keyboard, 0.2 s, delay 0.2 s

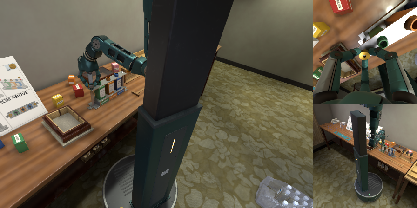R -284 493 751, -1 100 0, 99 1 -15, 24, tips 0 -21 153, 17 10 152, -18 10 153. Base. Camera 634, 7 61 79, 99 -12 0

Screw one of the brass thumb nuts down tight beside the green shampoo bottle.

> q23 z6 thumb 0 -2 0 index 1 0 0 middle -1 1 0
